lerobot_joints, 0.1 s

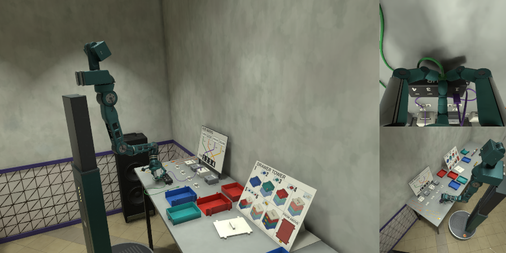R joints -4 1 82 -30 -103 -39, 375 -44 18, 21 -6 -98, 70 71 11, 12, tips 0 -16 136, 13 8 135, -10 6 134. Torso joints 821. Base. Camera -498 -1640 825, 58 78 -23, 79 -61 -6
{"j1.pos": -3.7, "j2.pos": 1.2, "j3.pos": 82.3, "j4.pos": -29.5, "j5.pos": -103.1, "j6.pos": -39.2, "grip.pos": 8, "thumb_x.pos": 0.0, "thumb_y.pos": -16.0, "thumb_z.pos": 135.8, "index_x.pos": 13.4, "index_y.pos": 7.7, "index_z.pos": 135.5, "middle_x.pos": -9.9, "middle_y.pos": 5.7, "middle_z.pos": 134.2, "t1.pos": 821.2, "forward.pos": 0.0, "left.pos": 0.0, "turn_left.pos": 0.0}

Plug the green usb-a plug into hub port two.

{"j1.pos": -3.6, "j2.pos": 1.4, "j3.pos": 81.9, "j4.pos": -29.5, "j5.pos": -102.9, "j6.pos": -39.5, "grip.pos": 0, "thumb_x.pos": 0.0, "thumb_y.pos": -8.1, "thumb_z.pos": 130.7, "index_x.pos": 3.4, "index_y.pos": -0.3, "index_z.pos": 128.5, "middle_x.pos": -1.9, "middle_y.pos": 0.7, "middle_z.pos": 127.3, "t1.pos": 821.1, "forward.pos": 0.0, "left.pos": 0.0, "turn_left.pos": 0.0}
